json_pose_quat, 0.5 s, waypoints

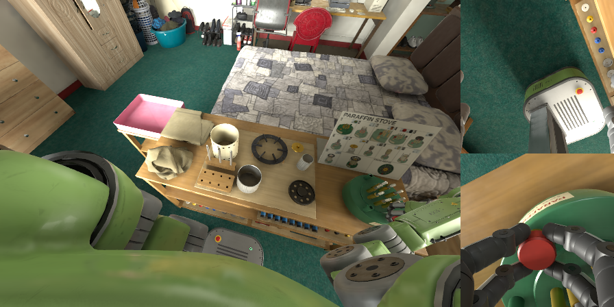R 385 -620 101, 0 0 -100, 39 92 0, 9, tips 19 -13 145, 18 12 146, -18 12 145, -18 -11 145. L 84 526 60, 0 0 -100, 87 -50 0, 126, tips 18 74 147, 18 -74 147, -18 -74 147, -18 74 147. Base. Camera 99 16 790, 51 14 -85, 26 -97 0
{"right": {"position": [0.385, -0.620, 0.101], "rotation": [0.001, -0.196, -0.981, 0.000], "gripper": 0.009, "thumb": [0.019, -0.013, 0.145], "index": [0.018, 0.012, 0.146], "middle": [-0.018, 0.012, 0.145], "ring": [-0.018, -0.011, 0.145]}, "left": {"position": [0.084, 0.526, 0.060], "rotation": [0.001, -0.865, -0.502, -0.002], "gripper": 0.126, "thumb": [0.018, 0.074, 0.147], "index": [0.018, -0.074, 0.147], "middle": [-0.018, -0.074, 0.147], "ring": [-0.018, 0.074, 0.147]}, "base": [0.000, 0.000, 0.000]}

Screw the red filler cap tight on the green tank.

{"right": {"position": [0.385, -0.620, 0.102], "rotation": [0.001, -0.176, -0.984, 0.000], "gripper": 0.020, "thumb": [0.019, -0.021, 0.146], "index": [0.018, 0.020, 0.146], "middle": [-0.018, 0.021, 0.146], "ring": [-0.018, -0.020, 0.146]}, "left": {"position": [0.083, 0.527, 0.060], "rotation": [0.001, -0.865, -0.502, -0.001]}}
